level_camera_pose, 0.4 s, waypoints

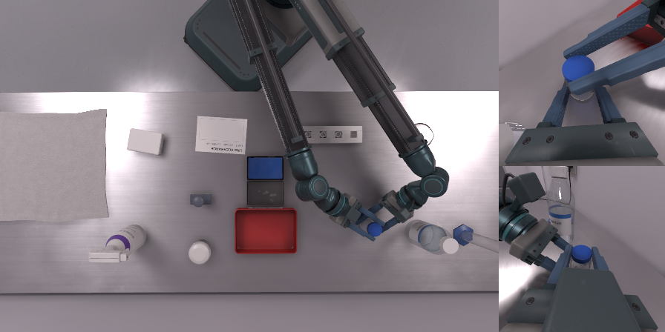R 351 1027 -189, 80 34 -50, -54 0 -84, 38. L 347 1090 -193, -54 60 -59, -74 0 67, 45. Camera 1108, 0 100 -1, 100 0 0
R588757203580534450446500416038 L587772202446560441426500567045

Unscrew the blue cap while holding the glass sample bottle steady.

R587757202570534437433500425049 L587772202446560441426500567019
